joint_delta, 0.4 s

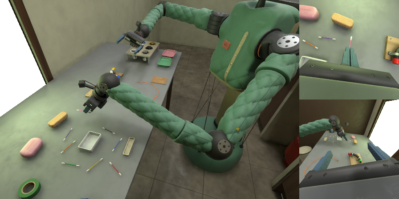R joints 93 76 -99 131 12 -11 -128, 713 -230 236, 71 69 -15, 68 -62 39, 110. L joints 57 22 -46 86 -136 76 8, 993 58 74, 56 -29 -78, -55 -83 -8, 1. Torso joints 566. Camera 930 700 619, -29 -72 -63, -94 35 2

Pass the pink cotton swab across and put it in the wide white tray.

R668383301393546632410460 L500526492566525515459499
